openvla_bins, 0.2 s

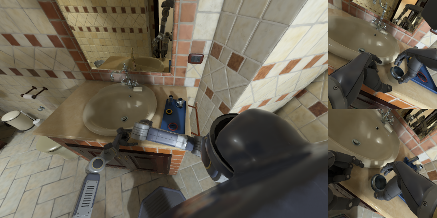R -123 147 695, 0 67 75, -6 -74 67, 65, tips 15 7 125, 24 86 125, 6 86 126, -10 41 59, -22 40 53. L -188 175 673, 77 4 64, 46 66 -59, 55, tips 15 1 125, 15 -94 125, 7 -44 74, -10 -40 66, -22 -39 60. Base. Head -35 48. Camera 671, 0 -67 -75

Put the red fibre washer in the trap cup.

128 128 128 128 128 128 185 128 128 128 128 128 128 128 128 128 128 128 129 127 128 129 128 128 128 128 128 128 146 128 128 128 128 128 128 128 128 128 128 128 128 128 128 128 128 128 128 128 128
